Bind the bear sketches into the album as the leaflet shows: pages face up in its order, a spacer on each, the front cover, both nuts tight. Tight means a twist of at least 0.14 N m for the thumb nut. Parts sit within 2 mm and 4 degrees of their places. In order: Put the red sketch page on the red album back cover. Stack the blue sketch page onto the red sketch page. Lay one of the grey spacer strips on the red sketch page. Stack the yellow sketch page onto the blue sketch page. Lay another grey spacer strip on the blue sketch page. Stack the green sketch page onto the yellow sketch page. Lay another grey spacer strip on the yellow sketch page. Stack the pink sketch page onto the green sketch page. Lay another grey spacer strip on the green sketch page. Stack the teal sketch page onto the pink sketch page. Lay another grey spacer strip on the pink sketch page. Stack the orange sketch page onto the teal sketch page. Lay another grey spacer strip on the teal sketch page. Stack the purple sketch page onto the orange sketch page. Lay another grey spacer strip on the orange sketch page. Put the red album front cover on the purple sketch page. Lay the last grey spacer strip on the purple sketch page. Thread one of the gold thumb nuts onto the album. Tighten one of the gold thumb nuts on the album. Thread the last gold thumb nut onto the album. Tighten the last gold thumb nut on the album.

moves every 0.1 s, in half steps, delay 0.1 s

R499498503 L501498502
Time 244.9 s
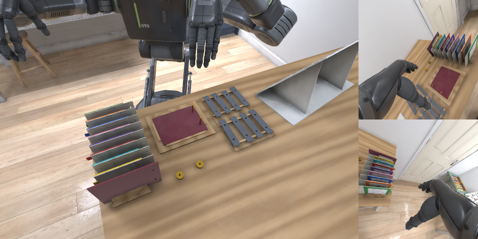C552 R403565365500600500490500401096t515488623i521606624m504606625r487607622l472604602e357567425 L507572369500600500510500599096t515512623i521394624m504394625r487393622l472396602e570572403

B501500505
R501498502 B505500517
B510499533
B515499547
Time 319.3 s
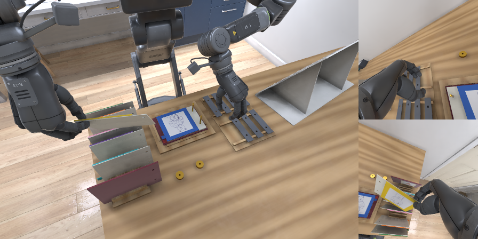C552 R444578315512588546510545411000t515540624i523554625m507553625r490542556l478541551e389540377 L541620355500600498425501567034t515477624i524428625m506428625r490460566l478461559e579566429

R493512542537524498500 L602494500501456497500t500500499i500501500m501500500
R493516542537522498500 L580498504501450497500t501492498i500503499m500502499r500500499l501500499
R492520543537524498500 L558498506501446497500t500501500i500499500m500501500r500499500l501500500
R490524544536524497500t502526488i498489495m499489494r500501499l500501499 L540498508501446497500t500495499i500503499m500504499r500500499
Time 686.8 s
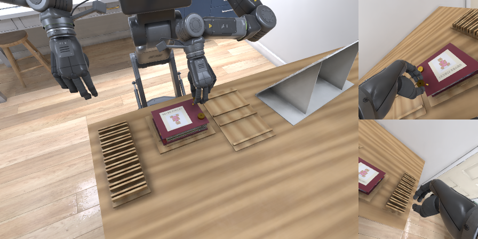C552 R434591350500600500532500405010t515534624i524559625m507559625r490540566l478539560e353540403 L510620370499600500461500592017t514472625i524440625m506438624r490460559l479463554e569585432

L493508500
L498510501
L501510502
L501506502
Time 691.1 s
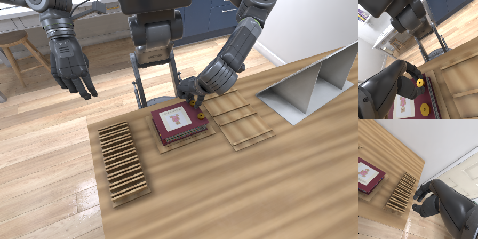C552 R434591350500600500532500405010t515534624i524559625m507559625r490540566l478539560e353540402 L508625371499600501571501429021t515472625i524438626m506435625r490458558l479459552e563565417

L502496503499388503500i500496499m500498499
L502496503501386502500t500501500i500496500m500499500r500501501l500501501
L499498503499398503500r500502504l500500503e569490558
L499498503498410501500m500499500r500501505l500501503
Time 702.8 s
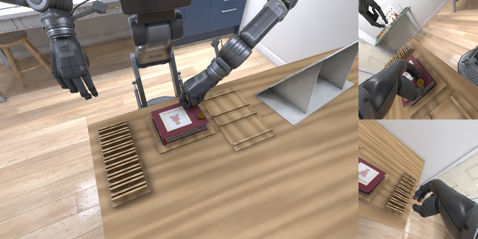C552 R434591350500600500532500405010t515534624i524559625m507559625r490540566l478539560e352540403 L508625370499600500594501534024t516473623i523435625m506433625r489457556l478458551e583552429

L500496504498442501500e513472509
L500498504500444500500t500499500e509500511
L499498503500444500500r500501501l500500501
L500498500500436500500t499501501i500498500m500499500r500502503l501502504
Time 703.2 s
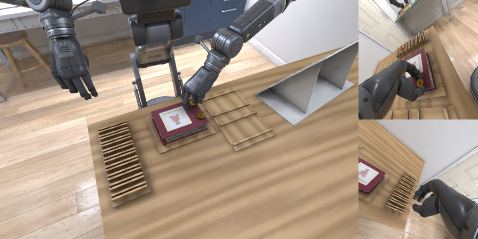C552 R434591350500600500532500405010t515534624i524559625m507559625r490540566l478539560e353540403 L508625371499600500572501570023t516472623i523435625m506433625r489457556l478458551e585551431

L501500502500424500500r500502503l500501503
L502498499497414499500r500502503l500500502
L502496499497402499500t500501500i501499500r501501503l500500502e462554477
L502496499499392498500r501501503
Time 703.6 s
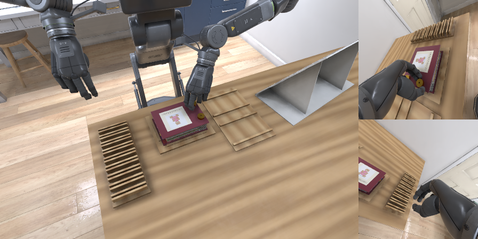C552 R434591350500600500532500405010t515534624i524559625m507559625r490540566l478539560e353540403 L508625371499600499523501597025t516473624i523433625m506432625r490460560l478459554e582562431

L500498500501386497500r500500502l501502503e422548447
L500500500501396497500i500499500m501500500r500500502l501502503
L501498502501434497500r500500502l501501503
L502498503501474497500r500500502
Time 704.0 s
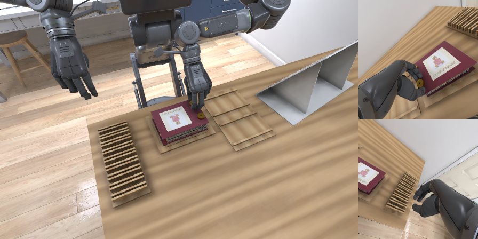C552 R434591350500600500532500405010t515534624i524559625m507559625r490540566l478539560e353540403 L507624370500600498450502586026t516474624i524433625m506432625r490460563l479461558e568571422

Lr500500502
Ll500500501
hold
hold
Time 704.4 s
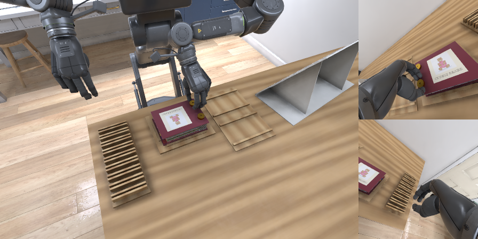C552 R434591350500600500532500405010t515534624i524559625m507559625r490540566l478539560e353540402 L508624370501600499445502584027t516474624i524432625m507432625r490460565l479461559e567571422

L501500502500502500500t499497500i500503500m500505500
L501500502500504500500
L502500503500504500500t500497500i500503500m500505500
L502498503498512501500t500502500i500503500
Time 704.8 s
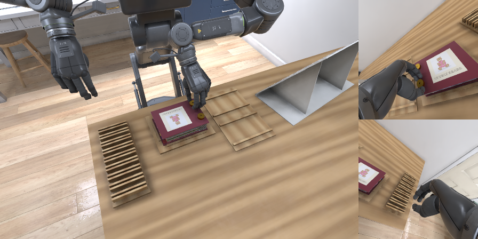C552 R434591350500600500532500405010t515534624i524559625m507559625r490540566l478539560e353540402 L508625370502600499447502585021t515472624i524435625m507436625r490460565l479461560e567571422

L501500502498548501500i500503501m499500500e540476520
L501500502501588502500t500494499i500501500m499504499
L502498503501608502500t502478493i499508497m499511495r500499498l500499498
L503496505498610501500t504465486i498514494m499517492r500500497l501500497e564448542
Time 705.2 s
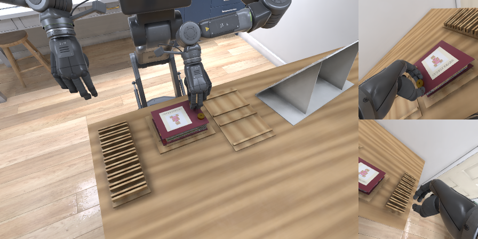C552 R434591350500600500532500405010t515534624i524559625m507559625r490540566l478539560e353540402 L508625370501600499488501599019t516472624i524438625m506438625r490460565l479461559e579565429

L502496503498600501500t503466485i498514494m500516492r500500497l501499497
L501496502501590502500t501470487i497514495m500517492r500500497l501499497e526430507
L498496501501580502500t499475490i497513496m500515494r500500497
L498496501499564503500t498477491i498511496m500513494r500500497l500500498e499434487
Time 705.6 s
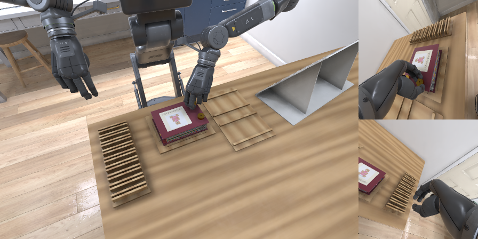C552 R434591350500600500532500405010t515534624i524559625m507559625r490540566l478539560e353540403 L508625371500600499556500583014t518468623i524438624m505440625r490460561l479460555e585551431

L501496502499556503500t497480493i499508497m501510495r500500497l500500498
L500496500498550501500t497484495i499506498m501508496l500500498
L500496500498550501500t496486496m501508497r499499498l500499498e496522498
L500496500500558500500t496487496i499505498m501507497e496568505
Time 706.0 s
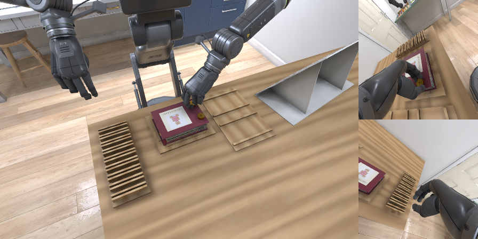C552 R434591350500600500532500405010t515534624i524559625m507559625r490540566l478539560e353540403 L508625371499600499584501554015t517469624i524439625m506439625r491460558l479460553e584546429

L501496502501568502500t496487496i499504499l500499499e489586505
L501496502499572503500t497487496i499503499m500507497r500499499l500499499e472582494
L499498503501586502500i499504499
L499498503500602500500t498486496r500498499
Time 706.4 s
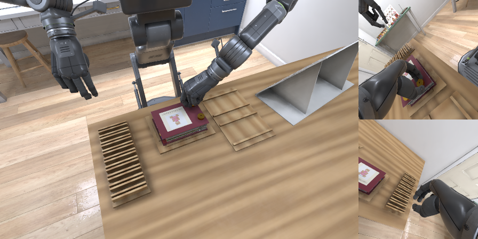C552 R434591350500600500532500405010t515534624i524559625m507559625r490540566l478539560e353540403 L508625370498600500600502508016t516470624i524438625m506439625r490459557l478458551e578562427

L499496503500610500500t498485495i499506498m500509496
L499496503500612500500
L499496503502612499500e396482435
L500496504502610499500t498485495m499509496
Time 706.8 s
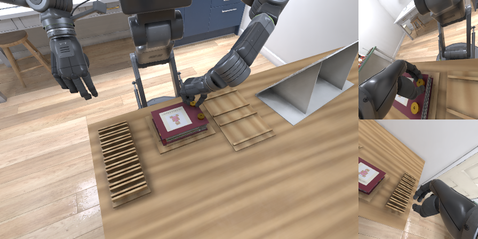C552 R434591350500600500532500405010t515534624i524559625m507559625r490540566l478539560e353540403 L508625370498600501575502434016t516469624i524438625m507439625r490457556l478458551e559562414

L500496504502576499500
L500496504502532499500e467490485
Lt498484495i498507498
Lm500509496
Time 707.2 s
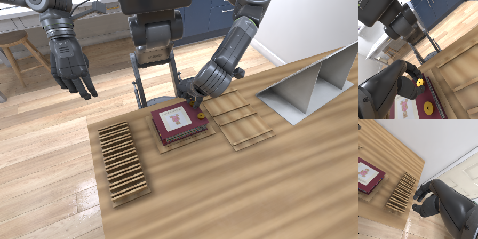C552 R434591350500600500532500405010t515534624i524559625m507559625r490540566l478539560e353540402 L508625370498600502540502408015t516469624i524438625m506439625r490457556l478458551e550560410

Lt498486496i499506499m500508497
Lt499494498i500502499m500503498
L499496503500494500500t501500500i500499500m500499500
L500496504500460500500t500501500m500499500
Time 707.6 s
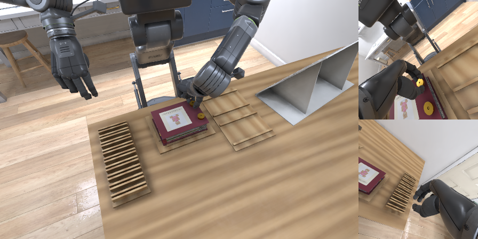C552 R434591350500600500532500405010t515534624i524559625m507559625r490540566l478539560e353540403 L508625370499600502540502409017t516470624i524438625m506439625r490457556l478458551e550560410

L502496503499418498500t500501500i500498500m500498500
L504498502500396500500t500501500i500498500m500497500e596510551
L505498504500388500500t501502500i500497500m500497500
L503498505500388500500i500499500e595498566
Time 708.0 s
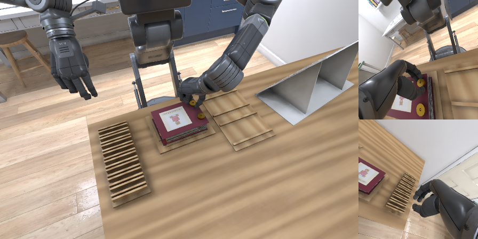C552 R434591350500600500532500405010t515534624i524559625m507559625r490540566l478539560e353540402 L508625370499600501585502447022t516472624i524435625m506436625r490457556l478458551e568562419

L500498504498388501500t500501500i500499500m500497500r500502502l500501501
L499498503498402501500i500499500r500503504l500500503e564474550
L501498502499418503500t499501500i500498500r500501506l500501504
L503498501498430501500r500500504l501503504e532456520
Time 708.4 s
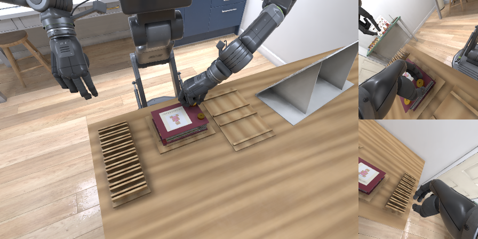C552 R434591350500600500532500405010t515534624i524559625m507559625r490540566l478539560e352540403 L508625371499600500598501519026t516474624i524433625m506433625r490460559l478459553e582557429

L501498502500434500500r500500502l501502504
L499496503500436500500r500500502l501501504e515482512
L499498506498438501500m501499500r500500502l500500502
L500500504498440501500r500500502l500500502
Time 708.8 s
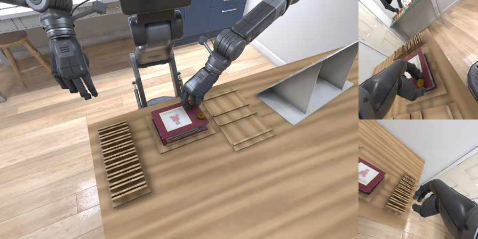C552 R434591350500600500532500405010t515534624i524559625m507559625r490540566l478539560e353540403 L508625371499600499578501562027t515474624i524432625m506432625r490460563l479461558e586553432

L501498502500430500500r500500502
L502498499500420500500r500500502
L501496497498412501500
L502498499499400498500
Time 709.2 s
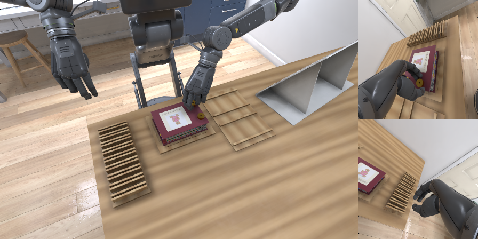C552 R434591350500600500532500405010t515534624i524559625m507559625r490540566l478539560e353540403 L508625371499600499536501593028t515474624i524432625m507432625r490460566l479461560e584563433

L500498500499390498500e434554459
L500498500499386498500
L500498500501400497500e419540454
L499500503501444497500
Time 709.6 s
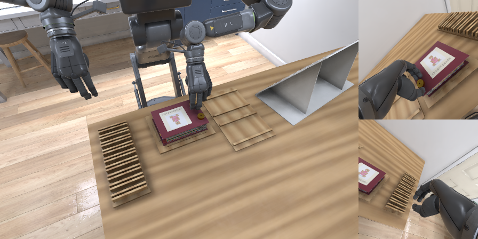C552 R434591350500600500532500405010t515534624i524559625m507559625r490540566l478539560e353540403 L508625370500600498460502591028t515474624i524432625m507432625r490460566l479461560e569573424

L502500503501480497500
hold
hold
hold
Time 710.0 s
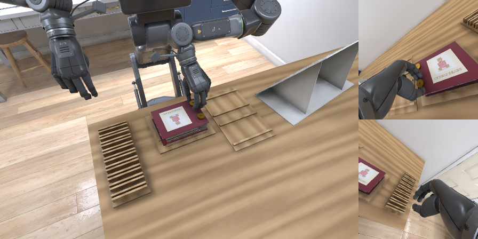C552 R434591350500600500532500405010t515534624i524559625m507559625r490540566l478539560e353540402 L508625370501600498445502583028t515474624i524432625m507432625r490460566l479461560e567574423

L501498502500502500500t500499500m500501500
L501498502500504500500t500496500i500504500m500505500
L501498502501506502500
L501498502501514502500t500496500i500504500m500505500
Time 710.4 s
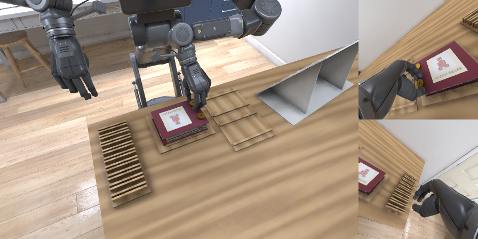C552 R434591350500600500532500405010t515534624i524559625m507559625r490540566l478539560e353540402 L508625370501600498447502585023t515472624i524434625m507435625r490460566l479461560e567574424

L503498501500548500500t500499500i499499500m499500500
L502500503500588500500t501489497i499504499m499505498r500500499l500500498e570462536
L502500503498608501500t501481494i499508498m499508496r500500497l501500497
L504498502499610503500t501477492i499510497m500511495e569446542
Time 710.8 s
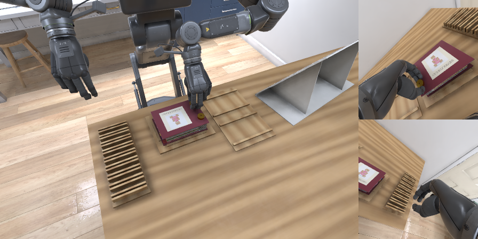C552 R434591350500600500532500405010t515534624i524559625m507559625r490540566l478539560e353540402 L507625371501600499488501599017t517469624i523438625m506437625r490460565l479461559e579568430

L502496503499600503500t500477491i499509497m500512495r500500497l501499497
L501498502499590503500t500476490r500500497e529432508
L501498502499580503500t500474490i498512496m499515494r500500497l500500498
L503496501499570503500t500476490i498511496r500500497l500500498
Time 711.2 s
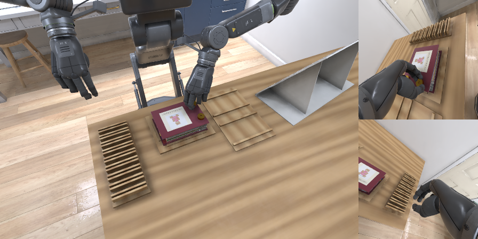C552 R434591350500600500532500405010t515534624i524559625m507559625r490540566l478539560e352540403 L508625371499600499556501583014t517467623i524439624m506437625r490460561l479460555e586554432

L502496499498560501500t499478492i498510497m500513495l500500498
L502496499500556500500t498480492i498508497m501512495r500499497l500499498
L502496499500560500500t497482494i499507498m501510496l500499498e491518494
L502496499500566500500t497484495i499506498m500508497e487558499
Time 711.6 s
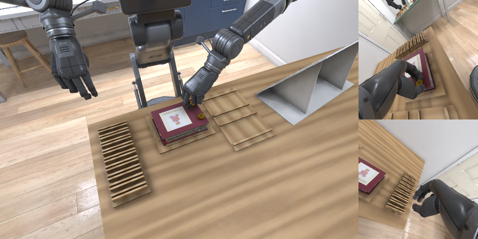C552 R434591350500600500532500405010t515534624i524559625m507559625r490540566l478539560e353540403 L508625371499600500586501551014t518468624i523439625m506438625r490459558l479460553e584551430

L500496500499570503500t497486495i499505498m500507497r499499499l500499499e476578496
L500498500501578502500t496487496i499504499
L500498500501594502500t496488496r500499499l500499499
L500498500501606502500t496486496m499508497r500499499
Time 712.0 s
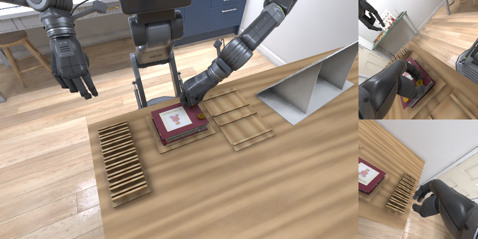C552 R434591350500600500532500405010t515534624i524559625m507559625r490540566l478539560e353540403 L508625371498600500600502498015t517469624i523439625m507437625r490458557l478459551e576563426

L500498500501612502500
L498498501500612500500e399490433
L497496502500614500500e393472435
L497496502502596499500t496487496r500499500
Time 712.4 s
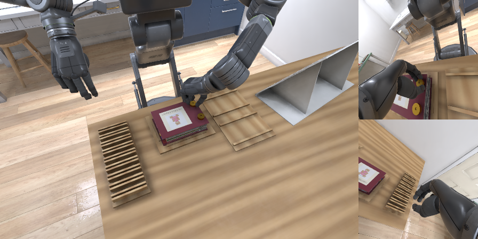C552 R434591350500600500532500405010t515534624i524559625m507559625r490540566l478539560e353540402 L508625371498600501568502426015t517468624i523439625m506437625r490457556l478458551e557561413

L497496502502554499500
Lt495488496m500507497
hold
hold
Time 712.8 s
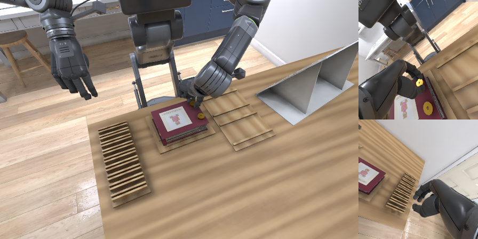C552 R434591350500600500532500405010t515534624i524559625m507559625r490540566l478539560e353540403 L508625370498600502539503408015t516468624i523439625m506437625r490457556l478458551e550560410

L498496504499498498500t497493498i500502499m500505498
L497496502499490498500t500499500i500501500m500501500
L498496504502452499500t501501500i500499500m500499500
L498498504502412499500t500501500i500498500m500499500e575512538
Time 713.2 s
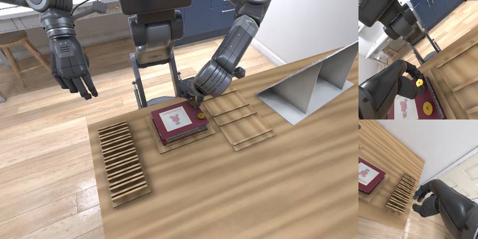C552 R434591350500600500532500405010t515534624i524559625m507559625r490540566l478539560e352540403 L508625370499600501545502411018t517470624i524438625m506436626r490457556l478458551e554560411

L500498504500392500500t500501500i500498500m500498500
L502498503500388500500t500501500i499498500m500497500e600504562
L501498506501386502500t501502500i500497500m500497500
L499496506501390502500t501502499i500498500
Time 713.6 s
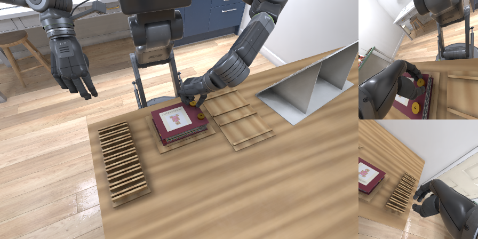C552 R434591350500600500532500405010t515534624i524559625m507559625r490540566l478539560e353540403 L508625370499600501595501469023t516472625i523435625m506434625r490457556l478458551e574561423

L499498506498408501500t500502500r500501502l500501501e559472546
L500498504498422501500t499501500i500499500r500502506l501502505
L501498502500430500500e527458516
L501500502500436500500t499500500i500499500l500501503
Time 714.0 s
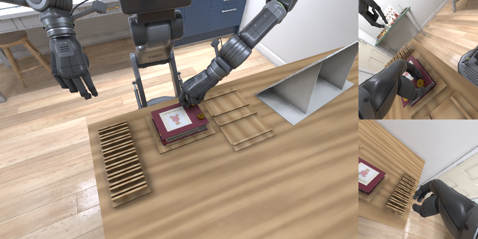C552 R434591350500600500532500405010t515534624i524559625m507559625r490540566l478539560e352540403 L508625370498600500594502534027t516474624i524433625m506432626r490459560l478460554e584555430

L500498504500438500500r500500502l500500502e516488514
L499498506501440502500t499500500r500500502
L499498503500436500500r500500502l500500502
L501498502499428498500r500500502
